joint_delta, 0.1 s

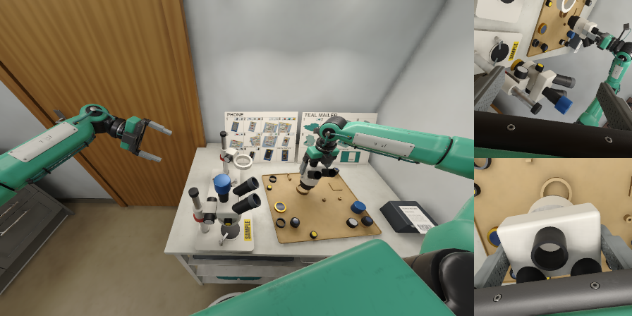R joints 96 81 -105 110 -93 81 36, 483 -487 179, -1 0 -100, -13 -99 0, 98. L joints 81 37 -77 76 -41 78 -150, 646 95 327, -29 -81 -50, 9 -55 83, 110. Torso joints 708. Base. Camera 136 -27 685, 70 -22 -68, -30 -95 0

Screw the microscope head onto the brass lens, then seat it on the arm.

R511528516569495527473487 L500500500500500500500500 B500500500
